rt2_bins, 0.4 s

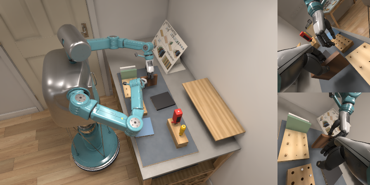R 459 -20 147, 0 10 -99, 71 70 8, 29, tips 15 25 124, 21 69 126, 4 69 126. L 543 68 164, 1 1 -100, 0 100 1, 11, tips 15 -34 124, 22 -59 125, 4 -60 125. Base. Camera 207 -889 1219, 16 61 -78, 97 -26 0

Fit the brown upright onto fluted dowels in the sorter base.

0 128 128 128 128 128 128 175 128 128 128 128 128 128 128 128 128 71 172 134 127 128 123 255 128 128 128 128 128 128 128 128 128 128 128 128
